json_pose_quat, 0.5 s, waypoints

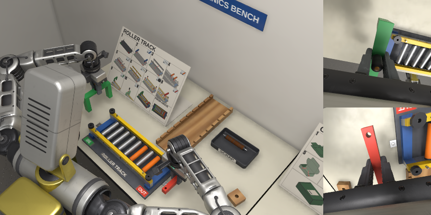R 337 -242 113, 0 0 -100, 17 99 0, 17. L 466 245 187, 1 0 -100, -17 -98 0, 23. Base. Camera -204 -545 1208, 55 37 -75, 57 -82 0
{"right": {"position": [0.337, -0.242, 0.113], "rotation": [0.001, 0.086, 0.996, 0.001], "gripper": 0.017}, "left": {"position": [0.466, 0.245, 0.187], "rotation": [0.002, -0.996, 0.087, -0.002], "gripper": 0.023}, "base": [0.000, 0.000, 0.000]}

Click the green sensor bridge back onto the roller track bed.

{"right": {"position": [0.355, -0.146, 0.123], "gripper": 0.009}, "left": {"position": [0.413, 0.163, 0.186], "rotation": [0.001, -0.996, 0.088, -0.002], "gripper": 0.017}}
